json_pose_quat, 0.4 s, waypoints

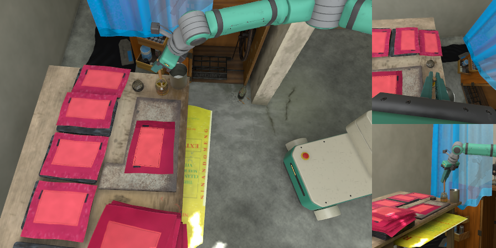R 788 -432 155, 41 -28 -87, -57 -82 0, 9. Camera 824 134 931, -10 -38 -92, -97 25 0
{"arm": {"position": [0.788, -0.432, 0.155], "rotation": [0.076, 0.923, -0.287, 0.247], "gripper": 0.009}}

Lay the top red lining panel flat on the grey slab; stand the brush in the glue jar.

{"arm": {"position": [0.788, -0.432, 0.119], "rotation": [0.076, 0.922, -0.287, 0.248], "gripper": 0.000}}
